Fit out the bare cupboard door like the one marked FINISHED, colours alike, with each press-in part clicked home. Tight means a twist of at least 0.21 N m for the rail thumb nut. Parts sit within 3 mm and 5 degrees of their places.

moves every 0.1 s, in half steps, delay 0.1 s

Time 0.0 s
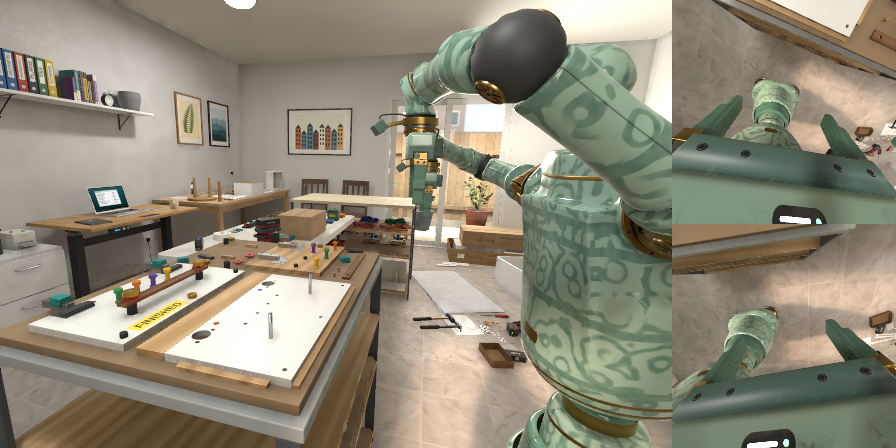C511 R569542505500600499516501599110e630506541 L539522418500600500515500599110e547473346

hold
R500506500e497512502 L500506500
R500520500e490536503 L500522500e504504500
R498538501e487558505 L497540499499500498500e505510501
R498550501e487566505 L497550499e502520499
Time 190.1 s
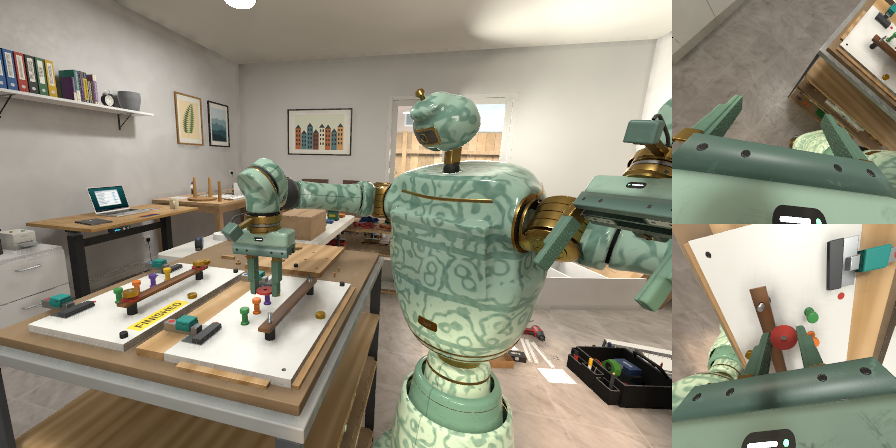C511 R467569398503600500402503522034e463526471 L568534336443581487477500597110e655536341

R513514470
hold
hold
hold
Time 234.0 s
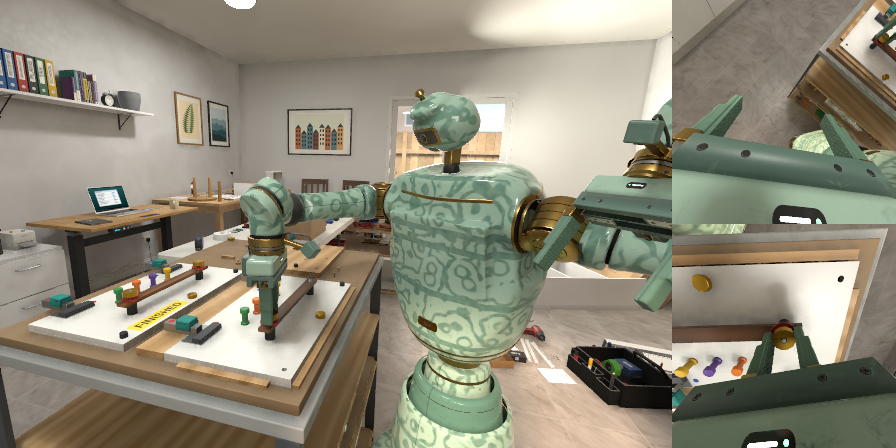C511 R471577391504600498483499401028e466534464 L568534336443581487478500597110e655536341

R499498503502616499500
R499498503502616499500
R499498503502616499500
R499498503502616499500
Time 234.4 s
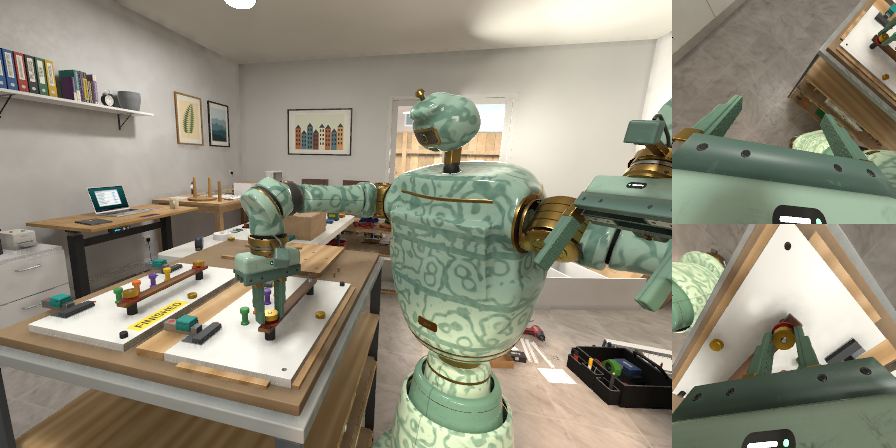C511 R471577390504600498416502445028e466527465 L568534336443581487478500597110e655536341

R498498504503614498500
R498498504503616498500
R498498504502616499500
R498498504502616499500
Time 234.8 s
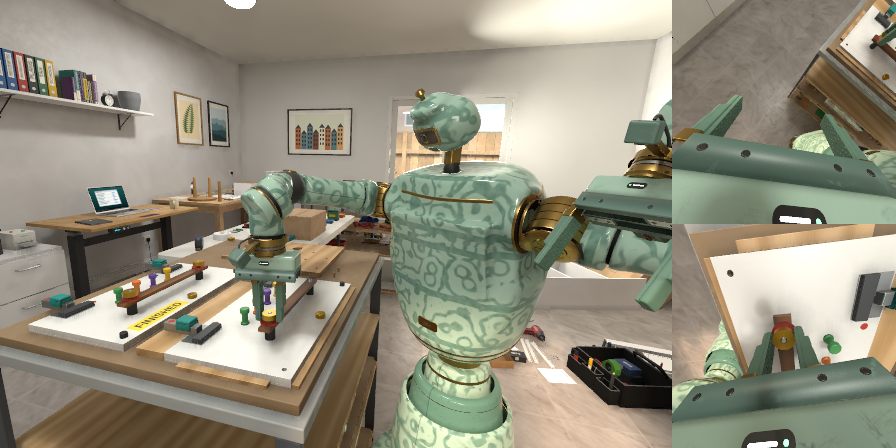C511 R471577390504600498403504524028e467520465 L568534336443581487477500597110e655536341

R498498504502616499500
R496498505502608499500
R496498505502572499500
hold
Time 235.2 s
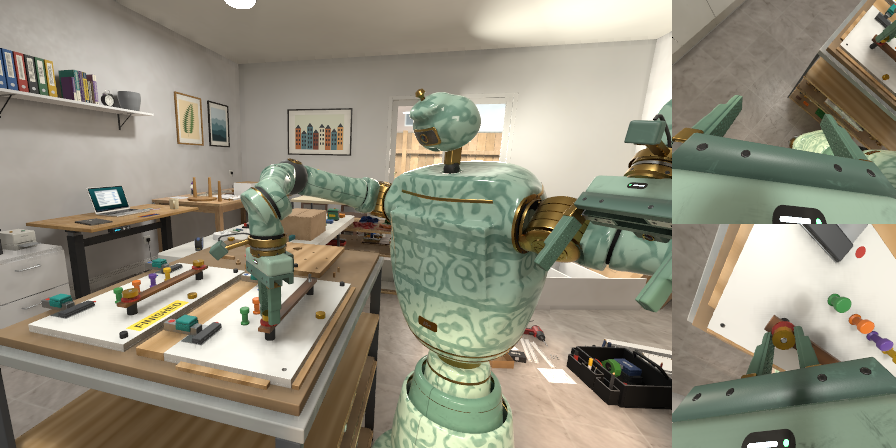C511 R471577390504600498451504587028e468513464 L568534336443581487478500597110e655536341

R496498505501506502500
hold
hold
R496498505501536502500
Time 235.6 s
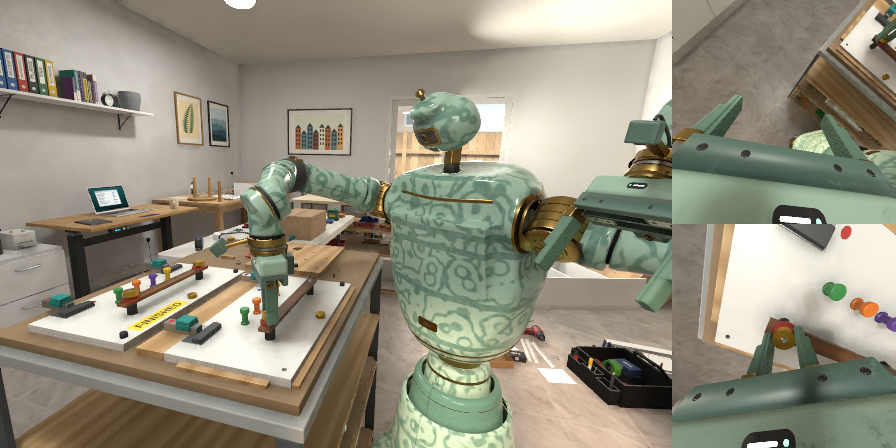C511 R471577390504600498462503592028e469512464 L568534336443581487478500597110e655536341

R497498506501568502500
R497498506502554499500
R497498506502522499500
hold
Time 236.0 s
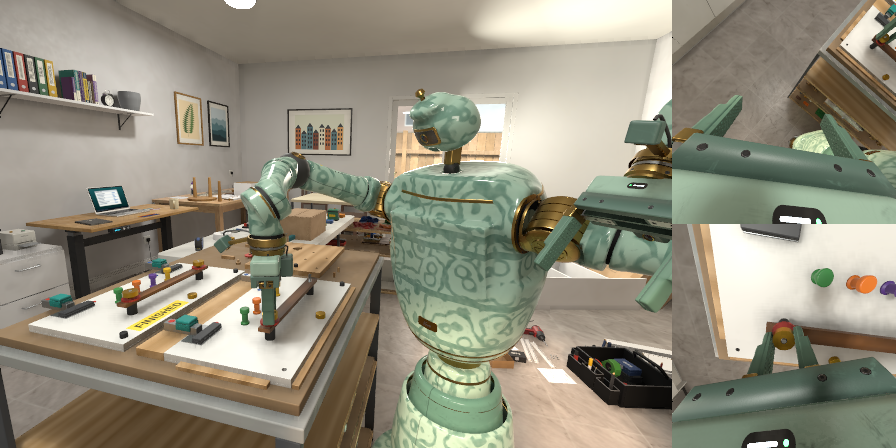C511 R471577390504600498492502600027e470509464 L568534336443581487478500597110e655536341

hold
R497498506501530502500
R497498506503554501500
R497498506503544501500
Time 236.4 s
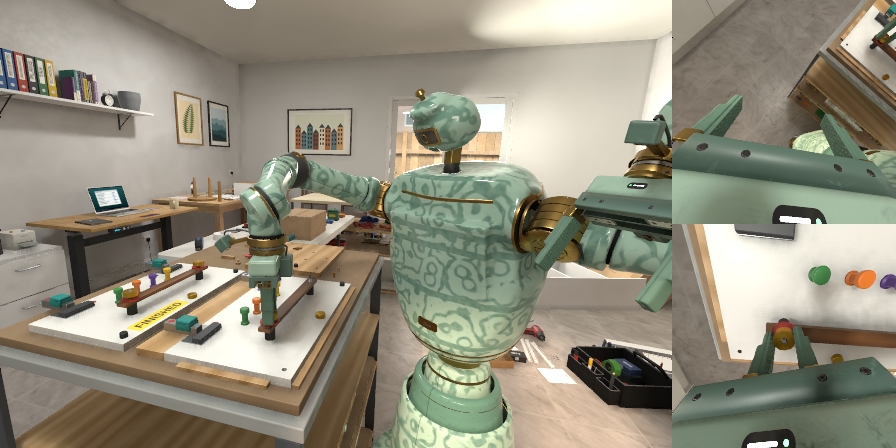C511 R471577390504600498501502600027e470509464 L568534336443581487478500597110e655536341

hold
hold
hold
R499498505501504502513
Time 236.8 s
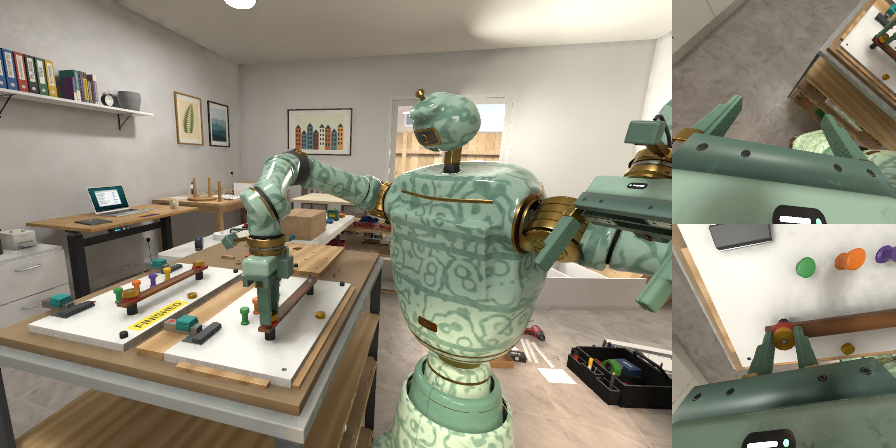C511 R471577390504600498518501598027e471507463 L568534336443581487478500597110e655536341

hold
hold
hold
R501486502
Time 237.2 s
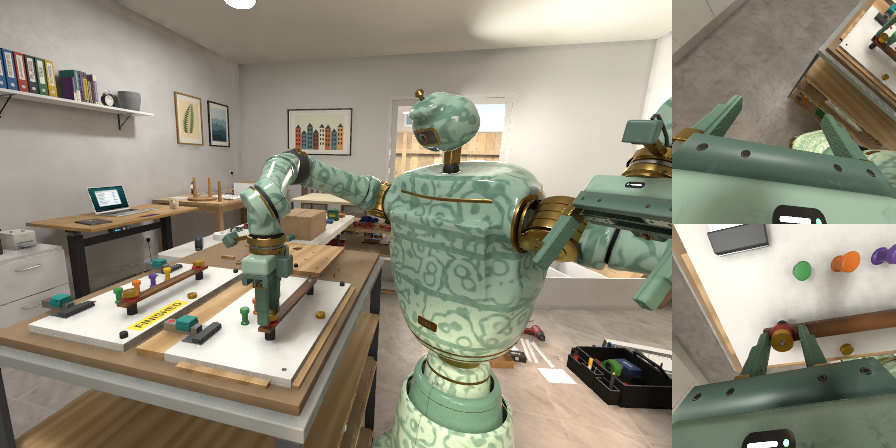C511 R470577391504600498520501598040e471507464 L568534336443581487478500597110e655536341

R500462504500498500500
R493450525500492500500
R484460556500488500500
R477478585500484500500
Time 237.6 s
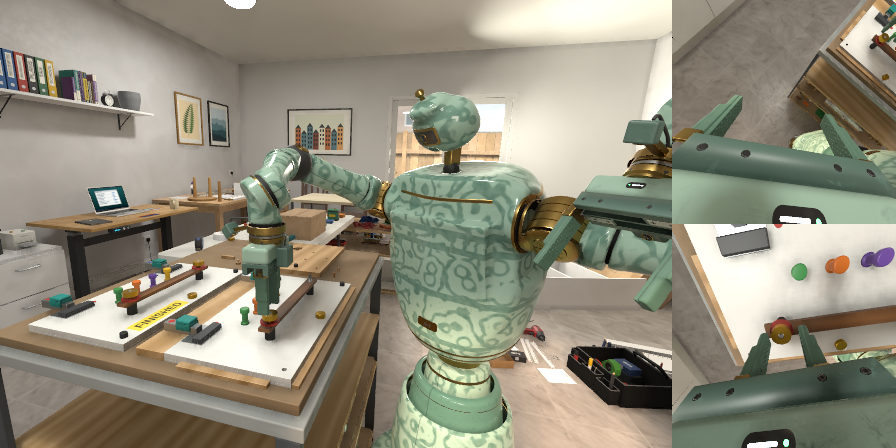C511 R470571392503600498518501598040e471504466 L568534336443581487478500597110e655536341

R472494599498482501500
R468504604500482500503
R466508609500482500500
R464510610502482499500
